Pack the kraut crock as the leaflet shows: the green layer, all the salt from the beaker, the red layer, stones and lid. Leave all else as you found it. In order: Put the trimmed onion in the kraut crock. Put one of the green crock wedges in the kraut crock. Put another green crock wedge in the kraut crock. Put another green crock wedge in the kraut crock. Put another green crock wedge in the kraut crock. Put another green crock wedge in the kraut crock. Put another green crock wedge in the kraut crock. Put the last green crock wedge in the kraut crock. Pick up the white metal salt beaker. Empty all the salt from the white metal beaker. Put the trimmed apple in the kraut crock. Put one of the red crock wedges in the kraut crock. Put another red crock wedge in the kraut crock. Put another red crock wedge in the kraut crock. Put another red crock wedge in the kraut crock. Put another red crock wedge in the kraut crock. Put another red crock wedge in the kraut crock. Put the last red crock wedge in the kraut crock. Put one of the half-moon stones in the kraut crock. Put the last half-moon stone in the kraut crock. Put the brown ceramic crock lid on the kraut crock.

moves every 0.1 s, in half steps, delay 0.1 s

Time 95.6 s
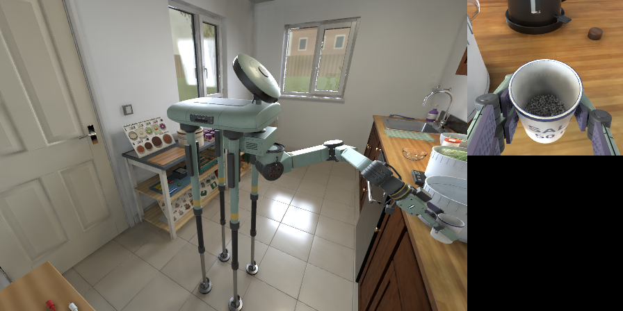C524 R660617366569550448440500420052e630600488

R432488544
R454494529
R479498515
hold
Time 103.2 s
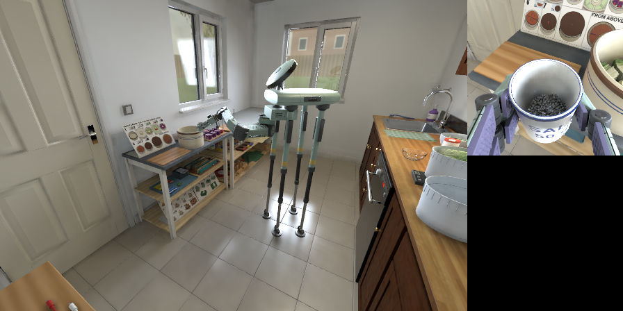C524 R435615653414550508510500600052e512598565

B476491455
B481493465
B487495474
B493496484
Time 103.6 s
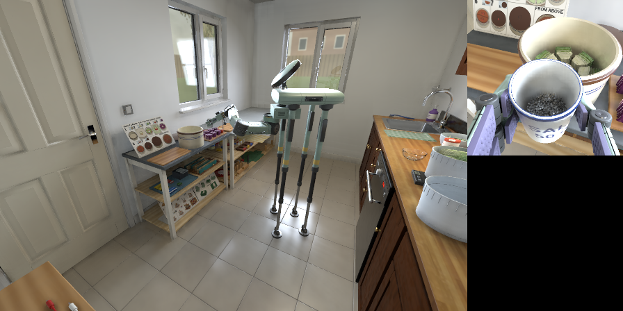C524 R449614681416550519522500597052e513598582

B497498493
hold
hold
hold
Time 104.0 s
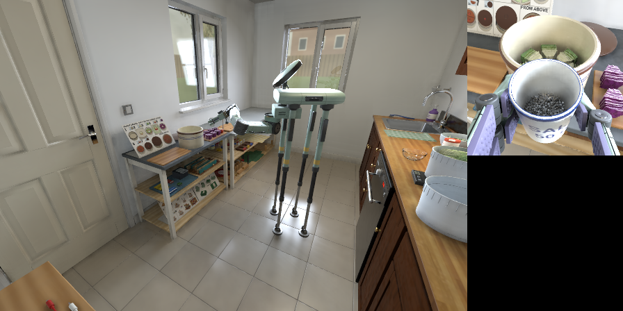C524 R451615685416550521524500597052e513599583

hold
R478504506512492496500
R452508511528484494500
R426512517543476490500
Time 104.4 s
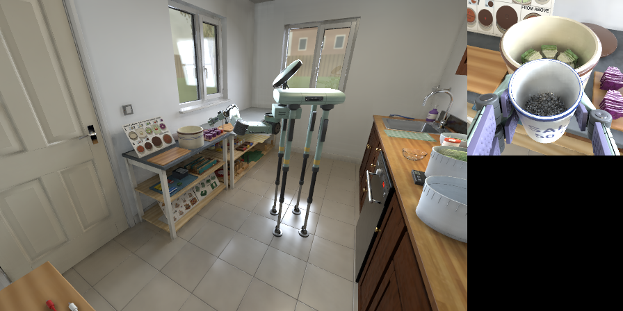C524 R447615686416551521521494598052e511602585

R409514521553468487500
R402516522555466486500e458570550
R402518522557466489500
R400518522559464488500
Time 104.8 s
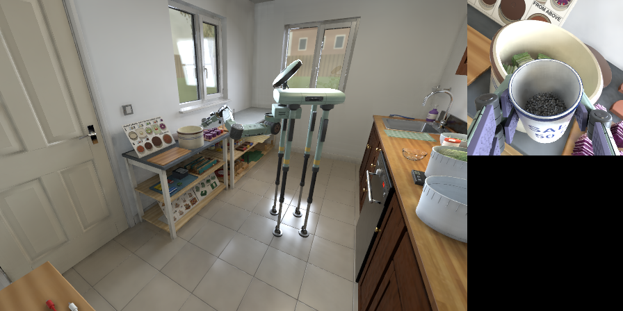C524 R428618690417551521496456590052e502615596

R399514524559464488500
R402514522559466488500
R407516522558466489500
R429514516560464490500
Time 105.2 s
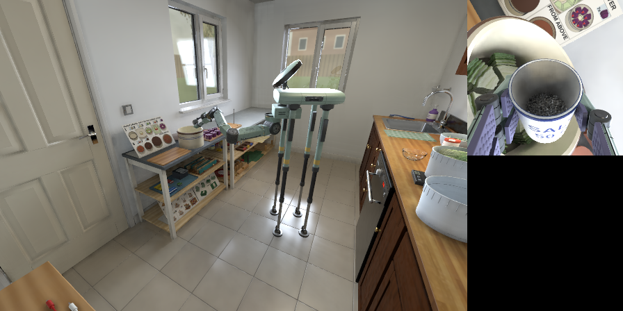C524 R406622695417551521470425559052e496625609

R459510509559466494500
R484506502555470497500e503560523
R494508500551474497500
R500508500545478497500
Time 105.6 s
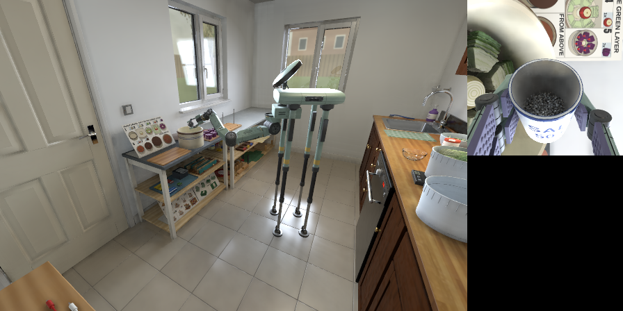C524 R398625697414546522456411515052e496637616

R499504497543478496500
R498502495545478497500
R495502491545480497500
R496502490542482498500
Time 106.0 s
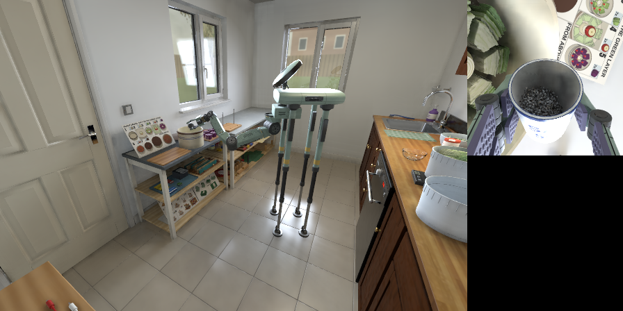C524 R398626696412542522454414478052e498645618

R495500487545480497500
R495500487545480497500
R495500487545482497500
R495500485545484497500
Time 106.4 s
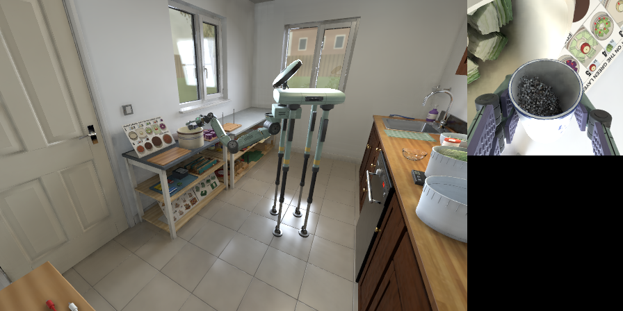C524 R397626694410537523457429445052e501653621

R495498485545484497500e511520500
R495498485545484495500e507504483
R495500485545484495500e504494474
R497500490545486497500e503490471
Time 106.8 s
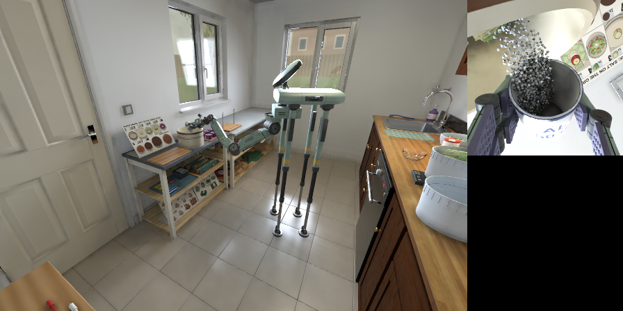C524 R396626690408532523463453420052e503656619

R499500497545486497500e500480468
R500500500539488494500e498474469
R500500500532490496500e498474473
R501500498519494497500
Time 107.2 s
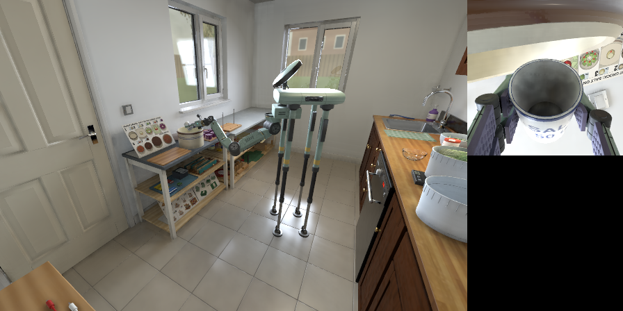C524 R395626690407528523471482406052e502651613

hold
hold
hold
hold
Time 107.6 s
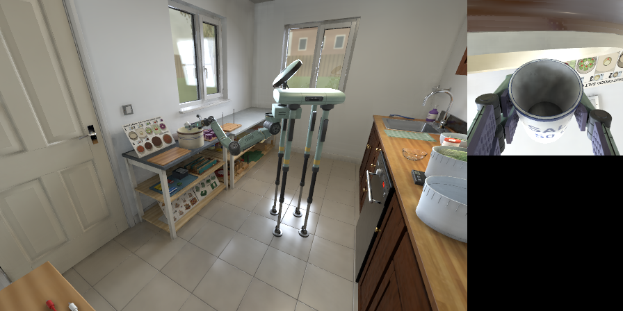C524 R395626689407527523472487405052e503651612

hold
R500498500
hold
R500498500
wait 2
R502498501486506503500
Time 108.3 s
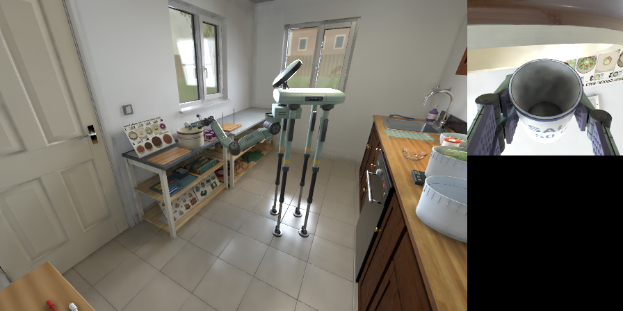C524 R395626689407527523472486405052e502651612

R506496500468512504500e495464476
R509496499448518507500
R512496498432522507500
R516494498428524507500
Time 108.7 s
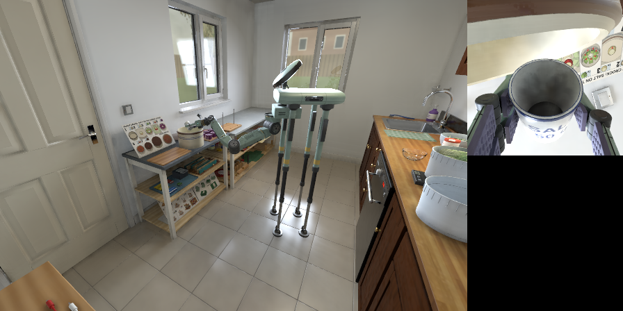C524 R397626690408530524465459416052e501640606

R519490497426526506500
R522490498427528504500
R527488498427530504500
R533486498429532505500
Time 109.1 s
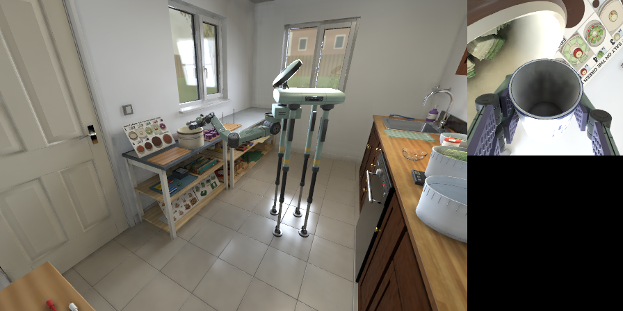C524 R401624689411539523455421458052e501623600

R540484497428532507500
R549478496428534507500
R555476497431536504500
R564476496430538506500
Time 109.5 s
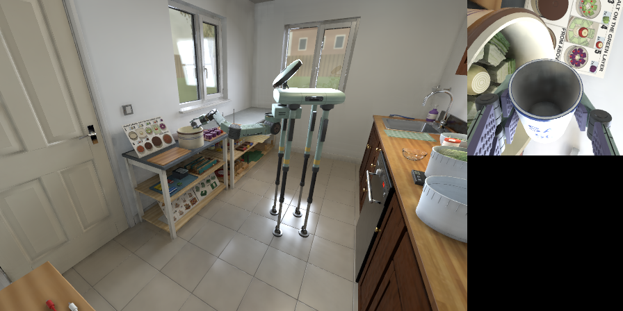C524 R410620688414545522457411516052e504603594

R569480496429538510500
R573484496428540512500
R578490495429542514500e541434480
R582494495428544518500e533468477
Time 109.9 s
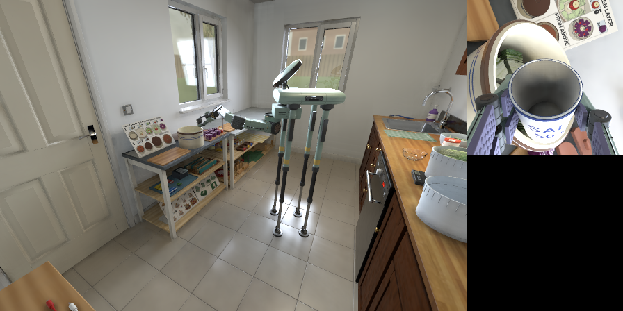C524 R426616687416550521477432570052e513586590

R581494497428542518500e523492477
R580492496429542516500e517500479
R575492496433540516500e515506480
R557494498449532514500e512504486
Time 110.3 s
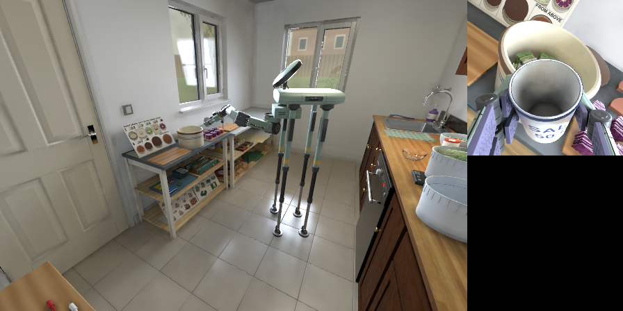C524 R443615686416550521510477597052e517585585

R539496499466520510500e508502492
R520496499481510503500e502502496
hold
hold
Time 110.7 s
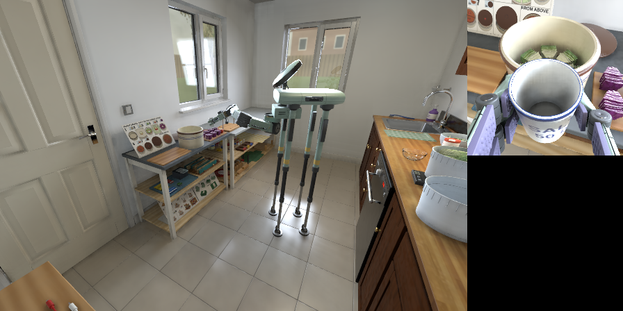C524 R451614685416550521524500597052e518585584

hold
B501501502
B504502509
R500500500 B509504519
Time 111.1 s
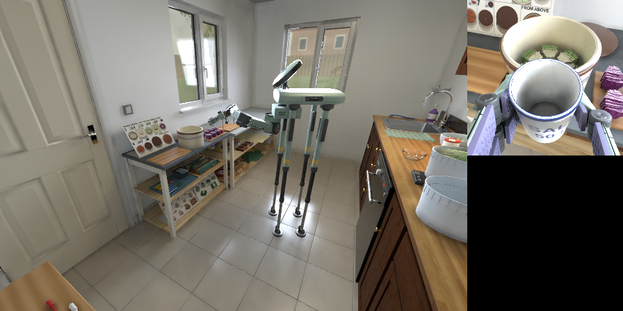C524 R449614683416550520523500597052e518585582

B514506529
B519509538
B523511546
B526513554
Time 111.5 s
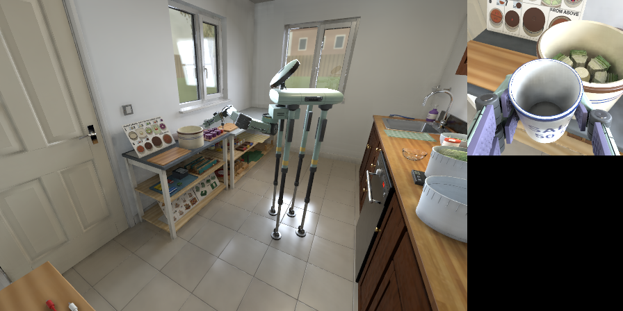C524 R438614660414550511512500599052e517585567

B529515561
B531517567
B533518572
B535519576
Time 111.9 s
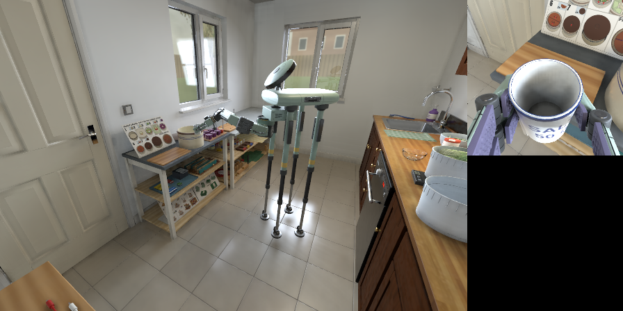C524 R424614614414551494493500600052e520585538

B537519578
R500500500499500502500 B538519580
B537520579
B535519576
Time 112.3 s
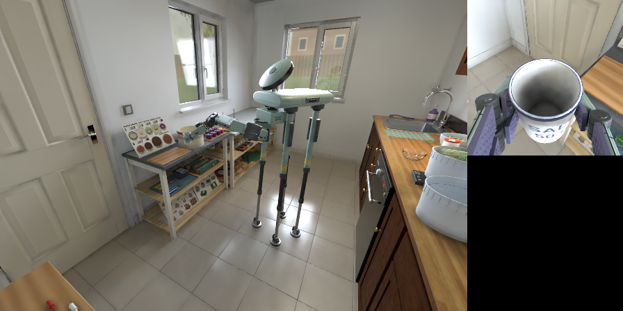C524 R419615557417550474470500595052e530585505

B534518573
B533517570
B531516565
B527514559
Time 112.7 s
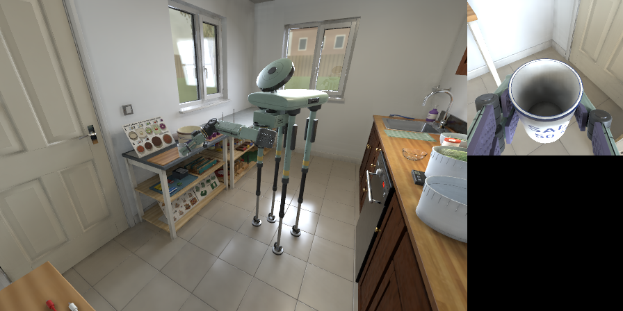C524 R426615506425550457450500587052e546585479

B523512550
B520510543
B516508533
B512505523
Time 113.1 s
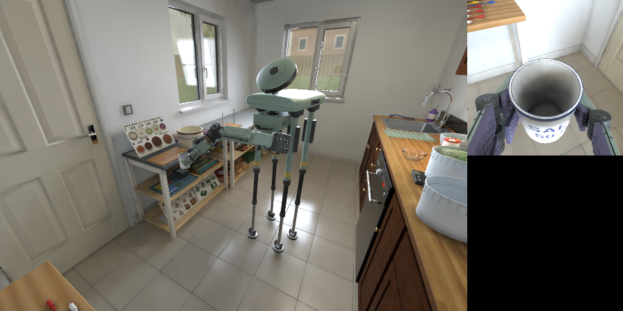C524 R437615475431550448440500580052e559586465

B507503515
B503500507
B503498507
B507496515
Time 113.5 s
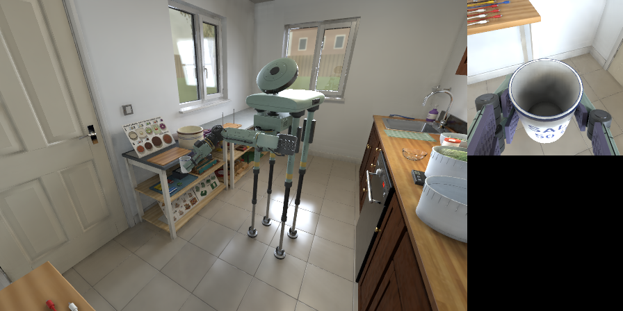C524 R439614469433550445437500577052e561585462

B513494526
B519491536
B523489545
B527487553
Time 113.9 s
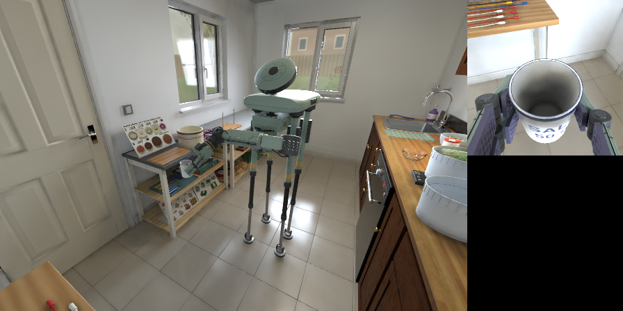C524 R445614451439550438429500571052e567585457

B530486560
B534485567
B536484572
B538483576
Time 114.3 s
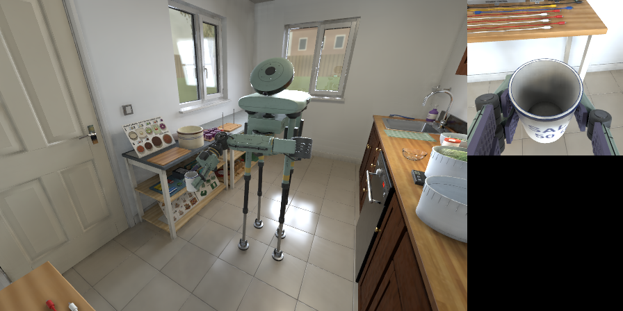C524 R461614419452550428417500555052e580585448

B539483577
B540482578
B540482578
B539483577
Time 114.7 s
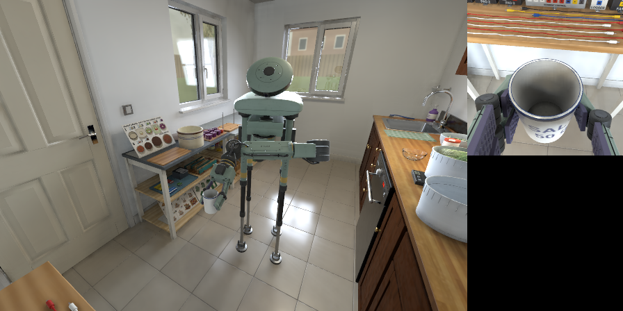C524 R487614385470550419406500535052e596585441

B537484575
B534485568
B531486562
B528487556
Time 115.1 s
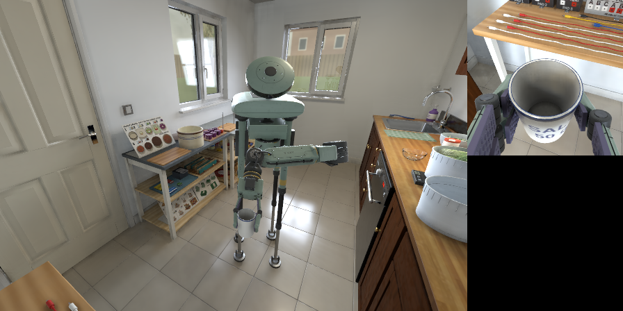C524 R517614361487550414401500515052e612586438

B524488549
B520490540
B515492531
B510495520
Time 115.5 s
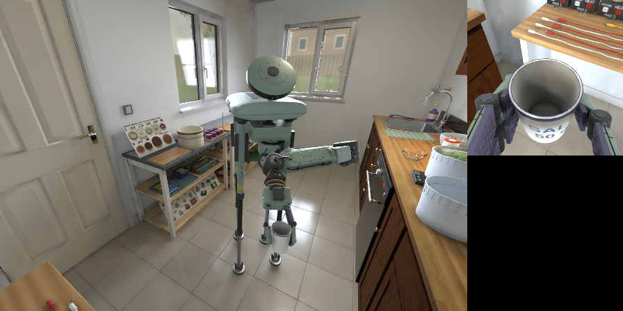C524 R537615350498550413400500502052e622586438

B505497511
B502498505
B501495509
B502489519
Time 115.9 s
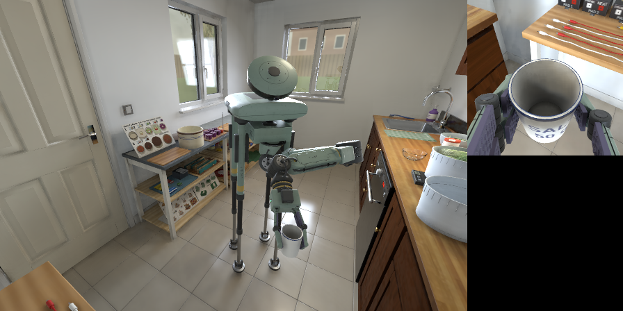C524 R542614348501550413400500499052e623585439

B503483530
B505478539
B506473548
B507469556
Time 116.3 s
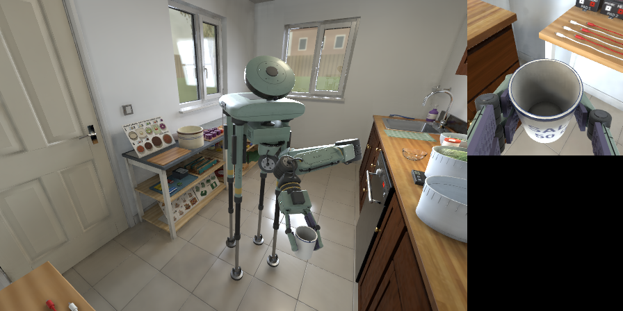C524 R555614346511550414401500488052e626585445

B508466561
B509463566
B510460571
B511459574
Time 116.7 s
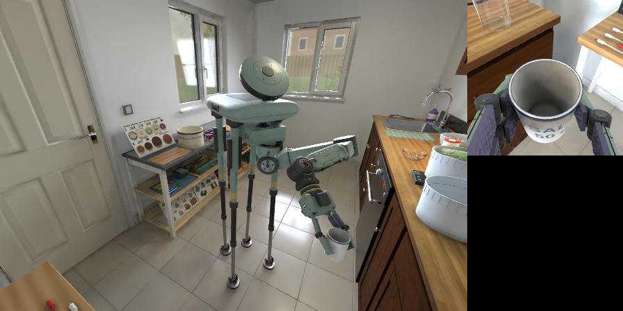C524 R578614345527550418405500469052e628585457

B511458575
B511459575
B511459576
B510460572
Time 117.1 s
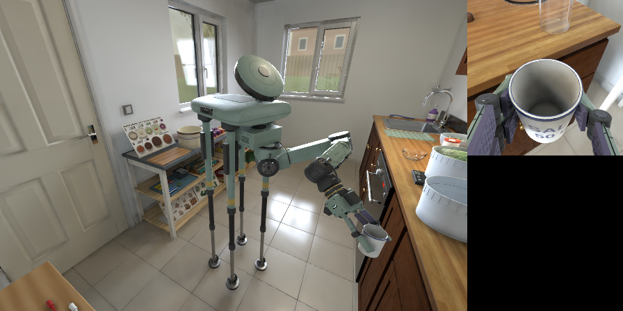C524 R605614350545550426415500448052e628585470

B509462568
B508465564
B508468559
B507471552
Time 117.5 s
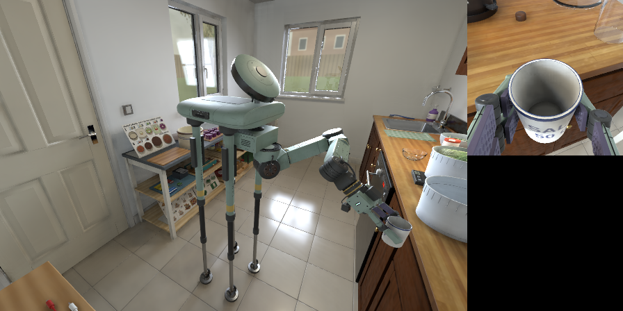C524 R626614359559550436426500432052e626585481

B505476543
B504481534
B503486526
B502491515
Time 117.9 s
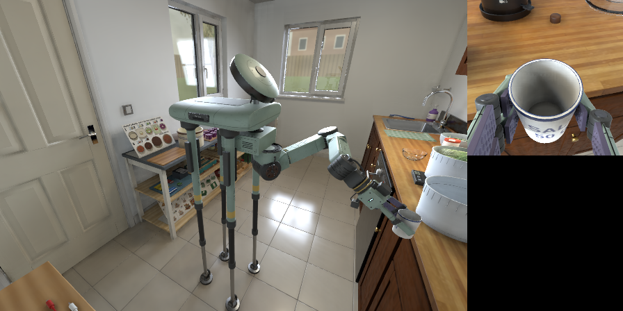C524 R637614366565550443434500425052e623585487

hold
hold
hold
hold
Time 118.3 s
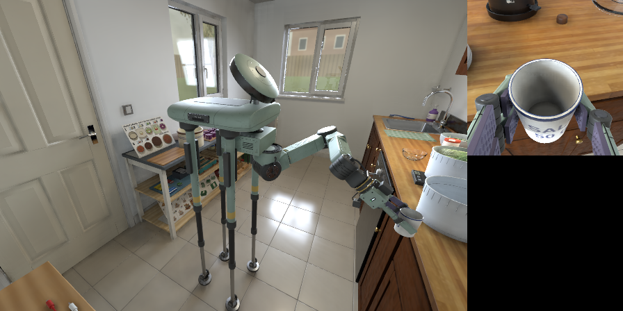C524 R638614366566550443435500424052e623585487

hold
R519502495
R543506490500498500500
R572510482500496500500
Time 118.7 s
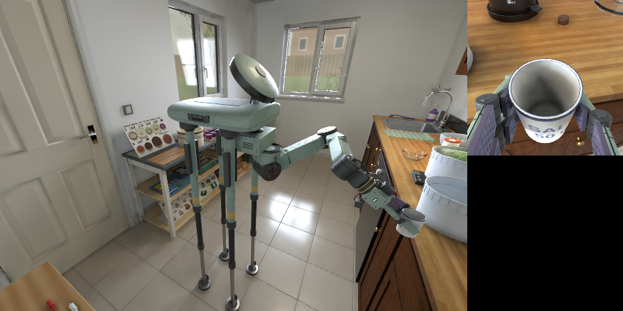C524 R642615365566550444435500424052e624586487

R593514478500496500500
R606514474500496500500
R609514476498494499500
R613514473498494499500e516528467
